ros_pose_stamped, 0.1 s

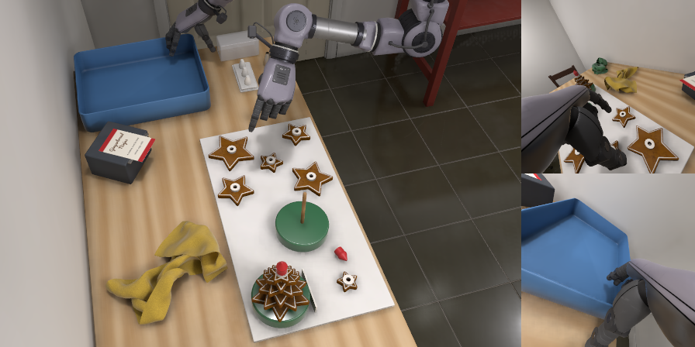R 621 41 53, 0 0 -100, 100 0 0, 96, tips 15 -12 123, 26 105 124, 5 106 125, -16 106 122, -40 102 103. L 450 418 156, 27 1 -96, -15 -99 -5, 48, tips 15 -4 125, 24 -90 126, 5 -43 74, -11 -40 66, -27 -38 59. Base. Camera 486 1317 1062, -3 -62 -78, -100 5 -1
right_pose: {position: {x: 0.6213, y: 0.0413, z: 0.0528}, orientation: {x: 0.707, y: 0.707, z: 0.000, w: 0.000}}
right_gripper: {position: 0.0960}
right_thumb: {thumb_x: 0.0150, thumb_y: -0.0120, thumb_z: 0.1231}
right_index: {index_x: 0.0259, index_y: 0.1054, index_z: 0.1244}
right_middle: {middle_x: 0.0050, middle_y: 0.1063, middle_z: 0.1253}
right_ring: {ring_x: -0.0161, ring_y: 0.1062, ring_z: 0.1217}
right_little: {little_x: -0.0397, little_y: 0.1020, little_z: 0.1032}
left_pose: {position: {x: 0.4498, y: 0.4179, z: 0.1560}, orientation: {x: -0.987, y: 0.079, z: -0.138, w: 0.016}}
left_gripper: {position: 0.0477}
left_thumb: {thumb_x: 0.0153, thumb_y: -0.0038, thumb_z: 0.1248}
left_index: {index_x: 0.0244, index_y: -0.0899, index_z: 0.1262}
left_middle: {middle_x: 0.0050, middle_y: -0.0432, middle_z: 0.0741}
left_ring: {ring_x: -0.0113, ring_y: -0.0402, ring_z: 0.0656}
left_little: {little_x: -0.0271, little_y: -0.0377, little_z: 0.0590}
base: {forward: 0.0000, left: 0.0000, turn_left: 0.000}

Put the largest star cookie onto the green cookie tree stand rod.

left_pose: {position: {x: 0.4610, y: 0.4102, z: 0.1288}, orientation: {x: -0.986, y: 0.008, z: -0.166, w: 0.016}}
left_gripper: {position: 0.0524}
left_thumb: {thumb_x: 0.0153, thumb_y: -0.0004, thumb_z: 0.1243}
left_index: {index_x: 0.0247, index_y: -0.0927, index_z: 0.1259}
left_middle: {middle_x: 0.0050, middle_y: -0.0433, middle_z: 0.0750}
left_ring: {ring_x: -0.0113, ring_y: -0.0402, ring_z: 0.0654}
left_little: {little_x: -0.0271, little_y: -0.0377, little_z: 0.0588}
base: {forward: 0.0000, left: 0.0001, turn_left: 0.000}
